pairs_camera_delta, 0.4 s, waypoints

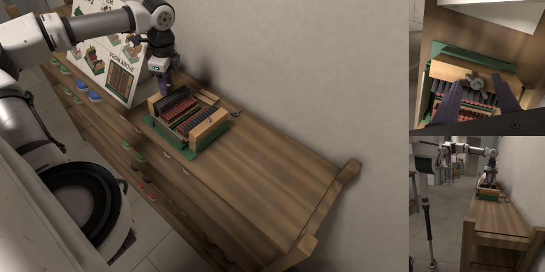R -118 -157 742, -3 61 79, 23 -76 60, 44. Base. Camera 595, 4 -62 -79

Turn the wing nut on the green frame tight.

position x=+0 y=+3 z=+4 rotation rx=-0.1 ry=+0.1 rz=+0.1 grip=-40 | base forward=+0 left=+0 turn_left=+0.0
